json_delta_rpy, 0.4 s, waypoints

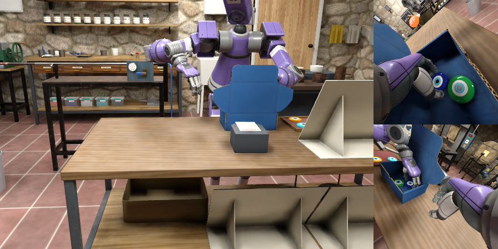R 505 -283 154, -2 19 -98, 89 46 7, 24, tips 15 27 125, 21 66 125, 4 66 125, -12 67 122. L 576 -68 21, 7 1 -100, -17 99 0, 53, tips 15 -13 125, 24 -81 125, 7 -80 125, -10 -43 56. Base. Camera 1886 -407 416, -96 6 -29, 6 100 1

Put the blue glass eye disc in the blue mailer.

{"right": {"position": {"x": 0.2, "y": 0.2, "z": -0.2}, "grip": 0.26, "index": {"index_x": 0.2, "index_y": 0.6, "index_z": 0.2}, "middle": {"middle_x": 0.0, "middle_y": 0.1, "middle_z": 0.0}, "ring": {"ring_x": 0.0, "ring_y": 0.1, "ring_z": 0.0}}, "left": {"position": {"x": 0.0, "y": 0.1, "z": 0.3}, "grip": 0.61, "thumb": {"thumb_x": -0.1, "thumb_y": 3.4, "thumb_z": 0.0}, "index": {"index_x": 0.2, "index_y": -3.4, "index_z": 0.0}, "middle": {"middle_x": 0.0, "middle_y": -3.8, "middle_z": 0.0}, "ring": {"ring_x": 0.0, "ring_y": 0.0, "ring_z": -0.1}}, "base": {"forward": 0.0, "left": -0.1, "turn_left": 0.0}}
